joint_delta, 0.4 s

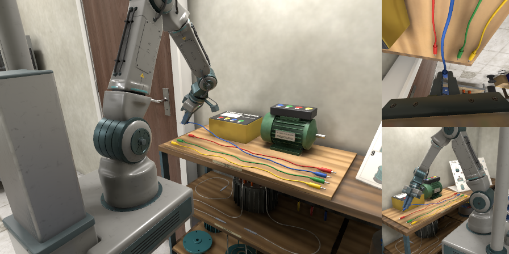R joints -6 20 -3 122 54 46 41, 486 146 102, 7 57 -82, -98 -11 -16, 10. Torso joints 523. Camera -292 -500 406, 74 59 -31, 61 -79 -6

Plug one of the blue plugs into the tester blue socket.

R440430480480333465545490
